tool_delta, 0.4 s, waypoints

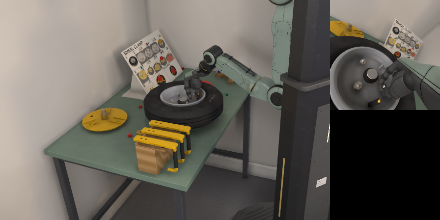R 75 799 1614, 0 100 0, -57 0 82, 0, tips 7 47 148, 33 67 149, 8 53 85, -14 49 75. Base. Camera 1647, -4 47 88, 100 8 0

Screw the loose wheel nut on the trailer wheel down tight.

R500500500t512506498i495494497m500500500r500500500 B500500500
